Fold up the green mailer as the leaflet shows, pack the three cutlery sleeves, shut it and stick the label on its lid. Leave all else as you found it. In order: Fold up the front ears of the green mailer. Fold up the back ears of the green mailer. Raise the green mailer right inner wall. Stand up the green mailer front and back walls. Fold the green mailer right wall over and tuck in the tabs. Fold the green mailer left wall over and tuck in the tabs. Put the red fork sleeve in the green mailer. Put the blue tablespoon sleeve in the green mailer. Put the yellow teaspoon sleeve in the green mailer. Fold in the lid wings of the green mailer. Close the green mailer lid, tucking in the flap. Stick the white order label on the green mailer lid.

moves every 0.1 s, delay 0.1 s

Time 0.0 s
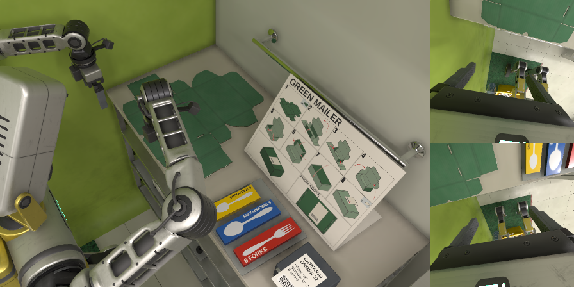C551 R468708409500600500556500417110e489664341 L410712469500600500556500417110e339664459

hold
B500500496
B501500485
B503500470
L501500500 B504500455
R501500499 L502500500 B505500443
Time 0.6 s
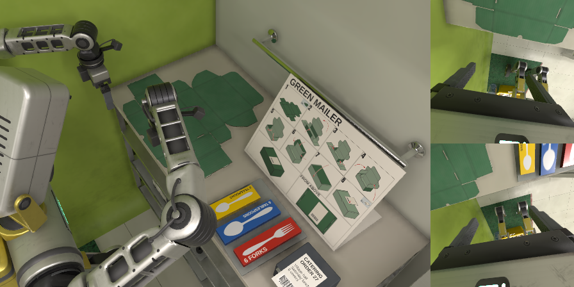C551 R473708405500600500551500414110e489664337 L418712468500600500551500414110e344664461

B506500435
R501500499 L501500499 B506499429
B506499427
B506499427
B506500432
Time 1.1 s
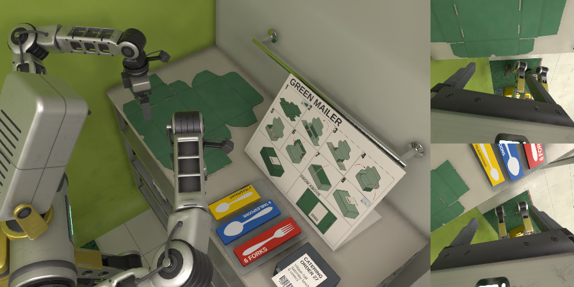C551 R488708383500600500527500404110e486664314 L451712458500600500528500404110e377664470

B505500440
B504500450
B503500463
L499500501 B502500478
R499500501 B503500492
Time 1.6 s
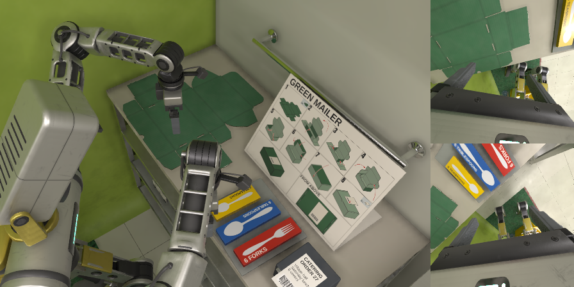C551 R495708365500600500509500400110e480664296 L473712446500600500509500400110e405664471

R499500502 L499500501 B513500499
B528500501
B540500501
B544500501
B539500500
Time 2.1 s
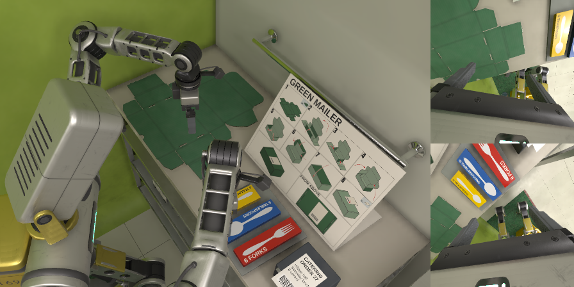C551 R508708366500600500508500400110e490664297 L486712447500600500509500400110e416664472

B524500500
B508500502
B500500511
B500500524
L500500501 B502500537
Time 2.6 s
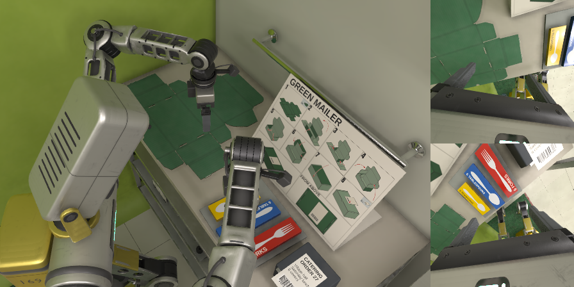C551 R516708369500600500511500401110e502664299 L492712449500600500511500401110e426664473

B504500548
B506500559
R500500501 L499501500 B507501567
L499501501 B507501573
B507500576
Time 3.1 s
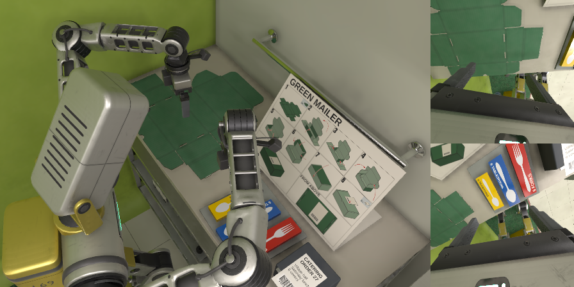C551 R513708390500600500531500405110e512664316 L473712463500600500531500405110e405665473

B507500577
R500500500 B507500575
B506501571
B506501565
B505500557
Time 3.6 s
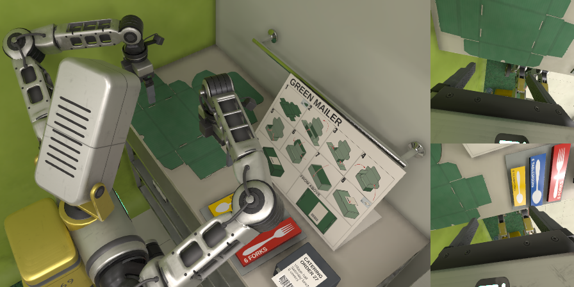C551 R501708416500600500556500417110e521664344 L443712475500600500556500417110e374665466

L501500500 B504500547
R501500499 B503500535
B502500522
L501500500 B501500509
R501500499 L502500499
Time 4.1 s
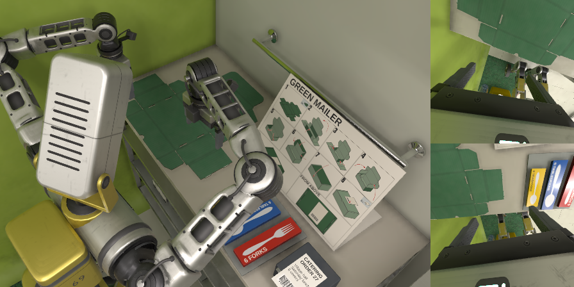C551 R493708427500600500567500425110e522664361 L427712478500600500567500425110e358665458

hold
hold
hold
R500499500
R500495500e500495500 L500495500e500495500
R500487500e500487500 L500487500e500487500
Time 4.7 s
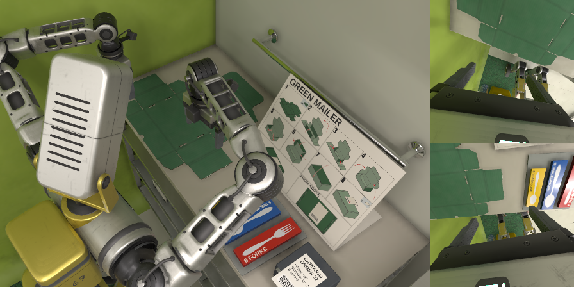C551 R493708426500600500566500425110e523664361 L428712477500600500567500425110e359664458

R500482500e500481500 L500481500e500481500
R500483500e500482500 L500483500e500482500
R500489500e500489500 L500489500e500489501
Le500496500
R500500500 L500500500
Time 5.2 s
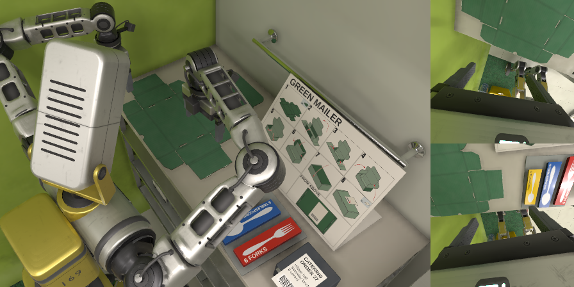C551 R493701426500600500566500425110e523656361 L428704477500600500567500425110e359657458

hold
hold
R492515505503506501460 L506515501498497497460
R483532511506512502460 L512531502497493494460
R477547517508516502460 L517546503495491493460
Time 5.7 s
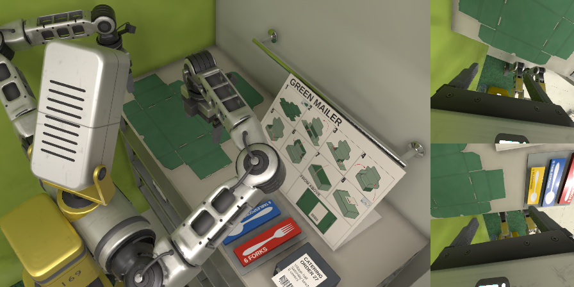C551 R490707429499600504560504420078e523659362 L430711478504600498570496429070e359659459

R473553519510518503460 L520552503495489491460
R471556520511520503460 L521556503494488490460
R471556520511520503460e492517518 L521556503494488489469
R472556519511520504500e488517520 L520555503495489490500
R474555518510519504500 L518552503496490491500
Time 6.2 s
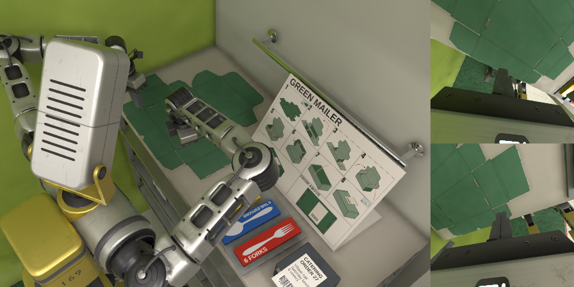C551 R477734438499598521531521407000e522667369 L440737479520597490580478444000e361667464

R480549513507514502500 L512544503497493494500
R488541509505508501500 L506534502498496497500
R495530504503504501500 L503523501
R499521501 L502516500500500499500
R500513500 L500511500
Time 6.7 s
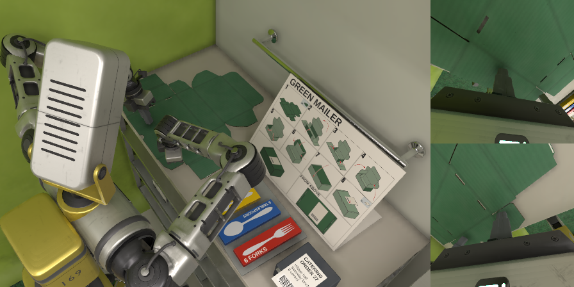C551 R469756443500595531513531406000e516677377 L445756480528595488583470452000e367671468

R500509500 L500508500
R500506500
hold
hold
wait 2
R509505495499497500500 L505506492500497500500
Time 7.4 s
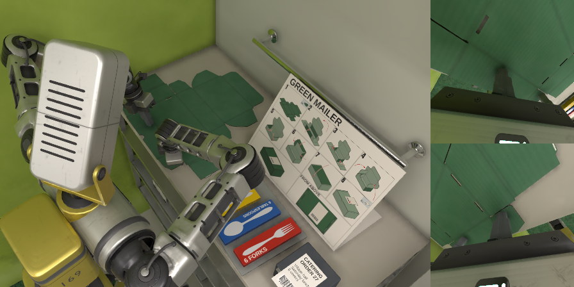C551 R469758443500595532513531406000e516679378 L445758480529595489582469452000e368672469

R517505489499494500500 L510506483500494500500
R524506485499493500500 L513506476499492501500
R525507485499492499500 L513507475498492501500
R525507485499492499500 L512507475498493500500
R525507485498493499500 L512507475498493500500
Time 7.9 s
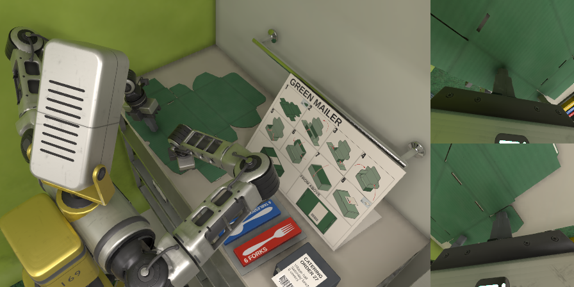C551 R477757438496595532523532408000e523678371 L450757472530595494587470461000e373667469

R524506486498493499500 L511507476498493500500
R521506488498494498500 L509505480498494501500
R514506493 L503497489
L495489500500499502500
R504506498499500499500 L481490517504500504500
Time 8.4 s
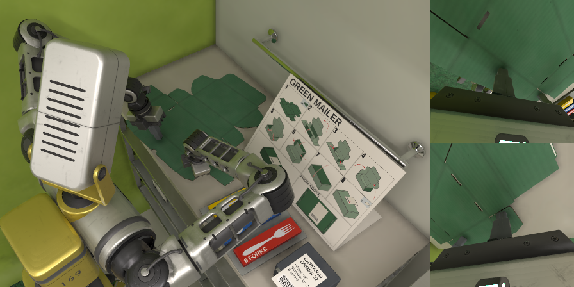C551 R486758433493595531532532411000e530678363 L454756464530595495591470469000e380661469

L467496530507501507500
L460500539509501510500
L457500542510501511500
L457500541510501510500
L459501538509501510500
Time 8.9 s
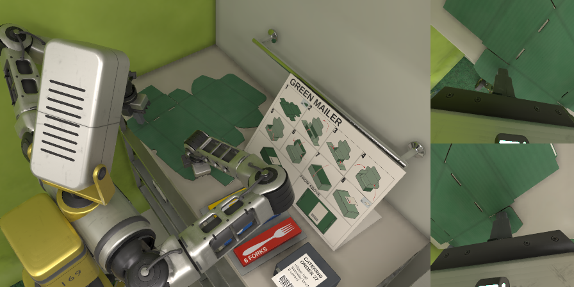C551 R486758433493595531532532411000e530678363 L435754481516598509593488465000e368662465

L470504529507500508500e495496496
L481508519505500505500
L491510509
L497510503501500501500
hold
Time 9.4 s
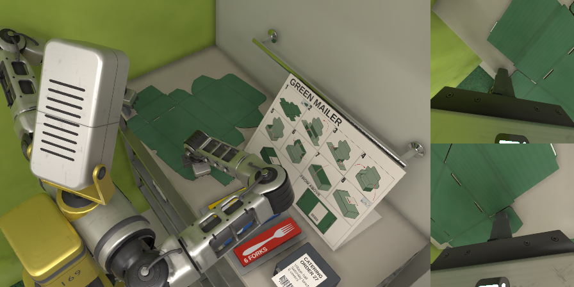C551 R486758433493595531532532411000e530678363 L424758492507598518593500464000e364662464

L501502500
hold
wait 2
L505501498
L508502496
L508502495
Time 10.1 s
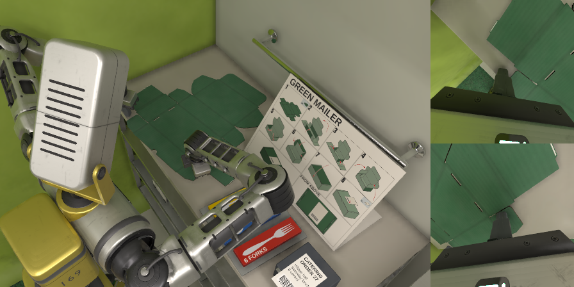C551 R486758433493595531532532411000e530678363 L424758492506598518593501464000e365662464

L507502495
L505502496
L503501497
L503499497
L503496498
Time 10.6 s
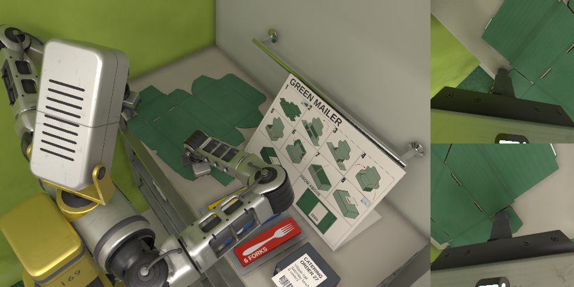C551 R486758433494595531532532411000e530678363 L426758491506598519593501464000e367662465

L503493498
L503491498
L504488497
L505485495499500499500
L509483492498500498500
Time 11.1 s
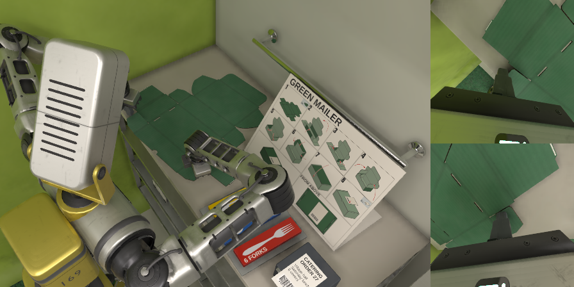C551 R486758432494595531532531411000e530678363 L427754490506598519593501464000e366660464

L512484488497500497500
L518487482495501495500
L522492477493501493500
L526501473490500491500
L525508475489500490500
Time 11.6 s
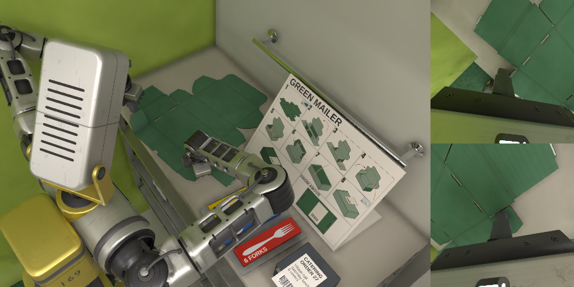C551 R486758432494595531532531410000e530678363 L433746483512598513593493464000e364659462

L523514477489500490500
L521520480490500490500
L518521489493500492500
R500504500 L515518497495500495500
R501496498498500499500 L509513500
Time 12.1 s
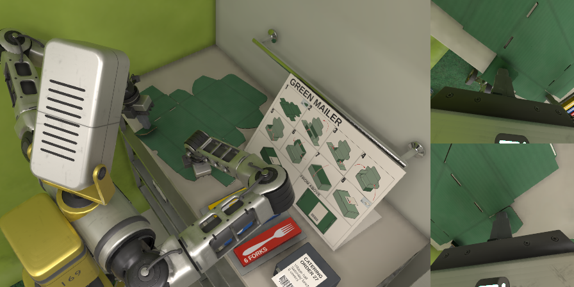C551 R486758432494595531532531410000e530678363 L445754472528596496590472467000e367666467

R503488494495500496500 L503508500
R510487484488501488500 L499506500
R517494475482502482500
R516504478484502484500e483485514
R511511487490501490500
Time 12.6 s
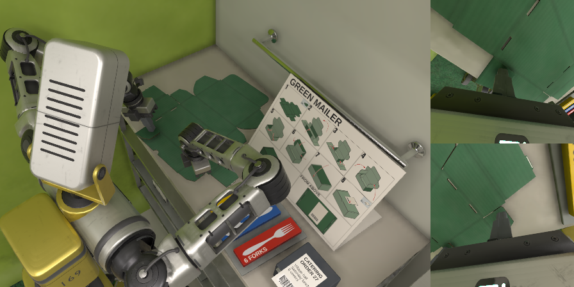C551 R490754426509598515534511406000e526671366 L447756472530595494589469468000e369667468

R505512495
R502510498
R500506500
hold
hold
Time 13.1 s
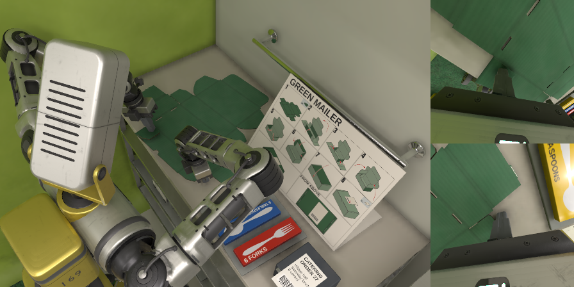C551 R493758422518598506533500406000e524671369 L447756472530595494589469468000e369667468

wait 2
R498501503
R496501505500501500500
R495501506
R495501506
hold
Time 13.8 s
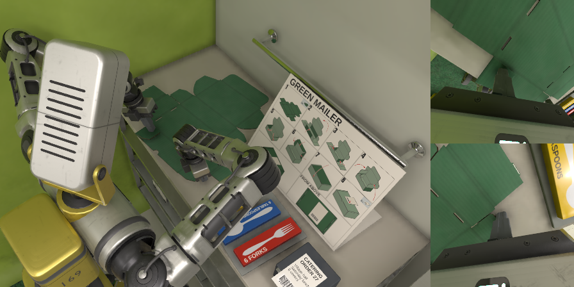C551 R492758423519598506532499405000e522671370 L447756472530595494589469468000e369667468

hold
R498499503
R497496503
R497492503
R497490504
R496488505
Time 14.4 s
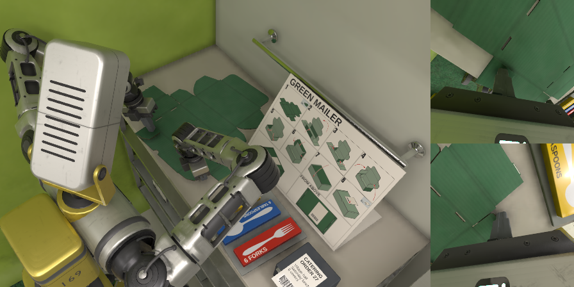C551 R492757423519598505532499405000e522671370 L447756472530595494589469468000e369667468

R494485507
R491483510502500502500
R487483514504500504500
R482487519506499506500
R477492524508499507500
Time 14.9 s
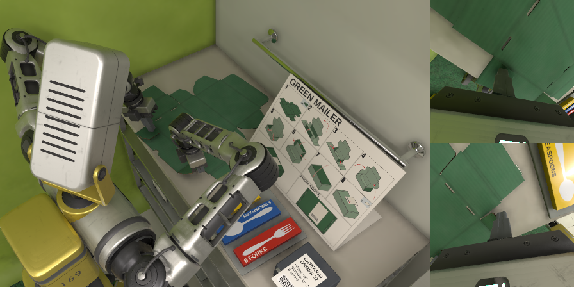C551 R489749426518598507532501405000e521667370 L447756472530595494590469468000e369667468

R473501528509499509500
R476508527510500510500
R478514524511500510500
R481520522510500510500
R489521518507500507500
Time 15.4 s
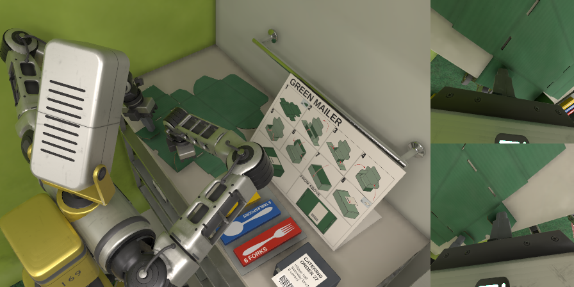C551 R477749439503597523531521407000e519673374 L447756473530595494589469468000e369667468

R497518515505500504500
R501512509503500502500
R501505503 L500504499
R500496503e498495501 L503497498
R498487504e497491501 L507487496500501500500
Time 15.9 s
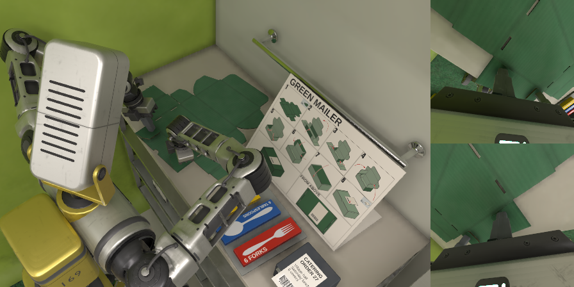C551 R474756444495595531529531409000e519679375 L447756473530595494590470468000e369667468

R495474506e495486501 L509473493
R497468509 L510468496
R517479520501501499500 L520479514501500499500
R540495530502501497500 L531494535502499498500
R557506527499501494500 L534504547502499497500
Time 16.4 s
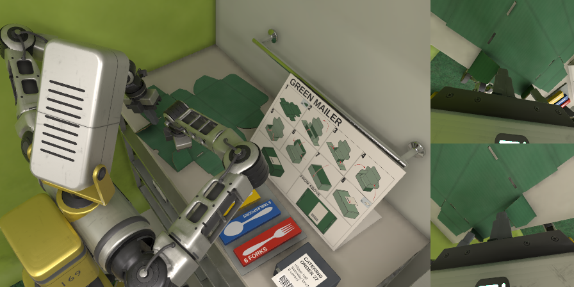C551 R475745450496595531529531409000e518674375 L453745473531595495589469467000e372662467

R562508516496501491500 L530506550501499495500
R565510504493500488500 L524508553500499495500
R566512497491500487500 L519510555500499495500
R565512494491500487500 L517511554500499495500
R559511494492500488500 L515512549499499495500e530518507
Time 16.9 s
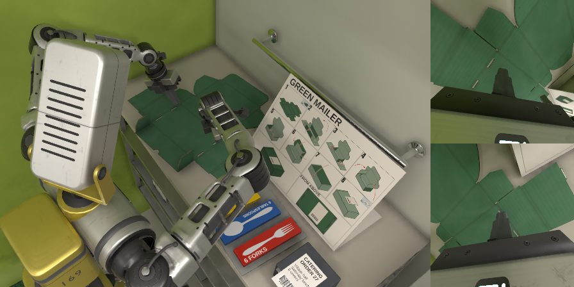C551 R508750457512597523532518407000e519680376 L468749499537593496587463468000e388668474

R543513495494501491500 L510516534499500496500e534506503
R525515497496501494500 L506518519e532497499
R510514499498500497500 L502517509e525495497
R504512499 L500513504501499500500e518495497
R500508500 L499507502e508497498
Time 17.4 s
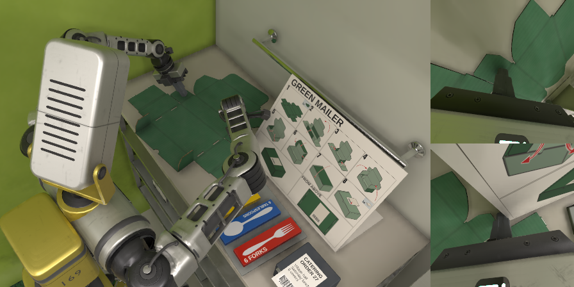C551 R528756454526596513533504406000e517685378 L473757515542590494585458469000e404672475

Le504499499
L499506501
hold
hold
R498501506
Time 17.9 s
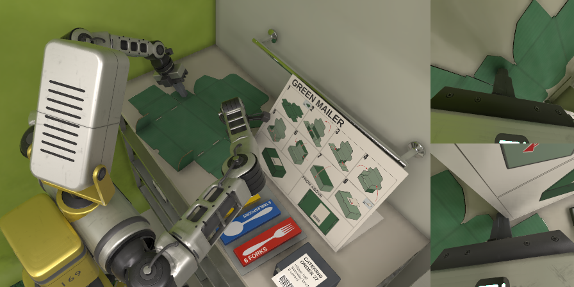C551 R528758454526596513533504406000e517686378 L473757515543590495585458469000e406670474

R496501510
R494501510
R495501507
R496501504
hold
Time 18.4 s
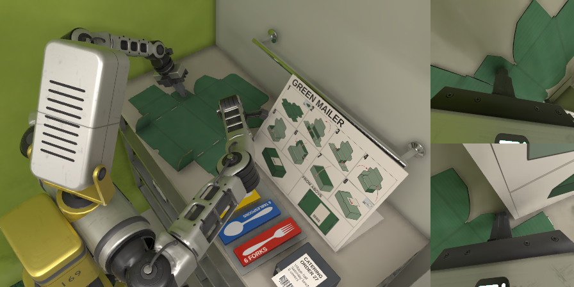C551 R527758457526596513533503406000e514687380 L473757515543590495585458469000e406670474

R497499503
R497496503
R497492503501500500500
R496490503
R495488504502499500500
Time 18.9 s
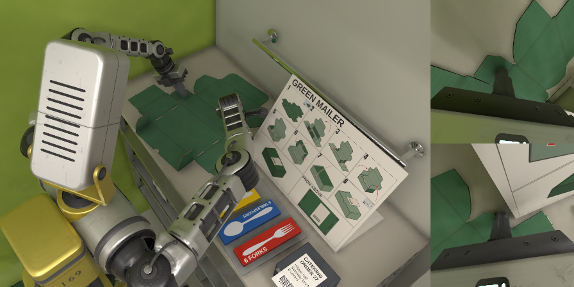C551 R527756457527595513533503406000e513686381 L473757515543590495585458469000e406670474

R494486506503499501500
R491484509504500501500
R487483513505500502500
R481486518509499504500
R477492523512499507500
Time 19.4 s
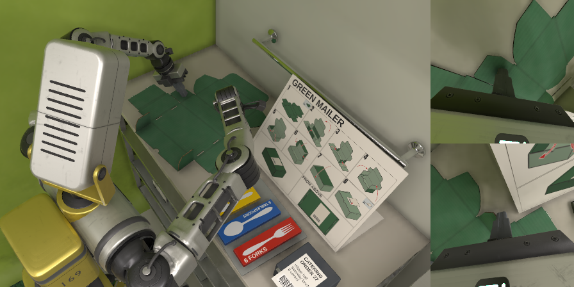C551 R523747461527595518533509406000e514681380 L473757515543590496585458469000e406670474

R473502526515499510500
R474509527516500511500
R478515524517501511500
R480520522516501510500
R489520518510500507500
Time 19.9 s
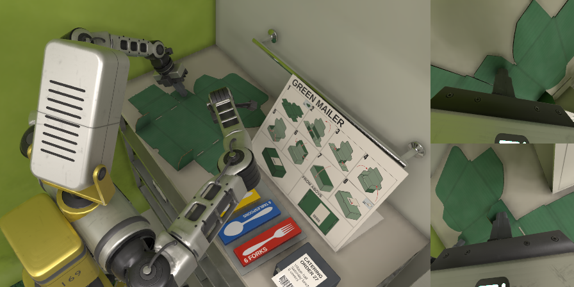C551 R512749472512590542529537412000e515685380 L473757515543590496585458469000e406670474

R497516513503499504500 L498504499
R501511508 L496496501502500502500
R501508503 L490489506506500506500e496487497
L479489517514500514500e499483495
L470495527520500520500e507482493
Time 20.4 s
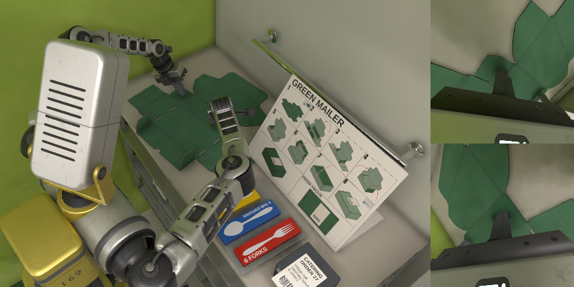C551 R509756478506587550526546416000e513692381 L471755516539592499587463467000e406668473

L473504526519500519500e512489494
L482510518513500513500e511497497
R500505500499500500500 L491513509507500507500e506505501
L497511503
hold
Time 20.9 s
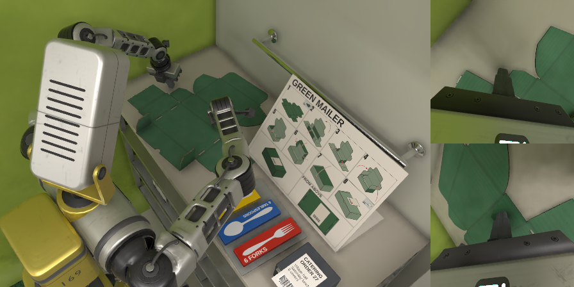C551 R509756478506587550526547416000e513692381 L460757527515596525592496461000e409664472

L500503500
hold
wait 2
L503502498499498500500
L505502496e502501500
L506502494500499500500e500501501
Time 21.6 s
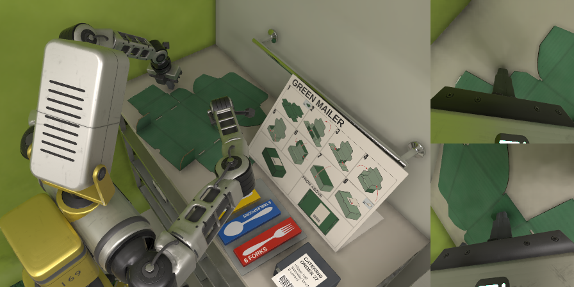C551 R509756478506587550526547416000e513692381 L461758526514596526593497463000e410664472

L505502495500499500500e499501501
L504502497
hold
L502500498
L502497498
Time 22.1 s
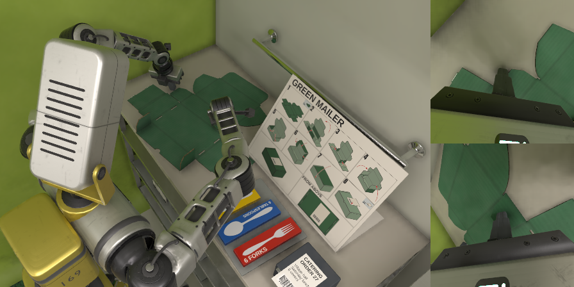C551 R509756478506587550526546415000e512692381 L462758525513596526593497464000e410665472

L503493499e492499500
L503490498500500498500e489499501
L504488497e488498501
L506486495500501497500e488497501
L509484492499501496500e489494499
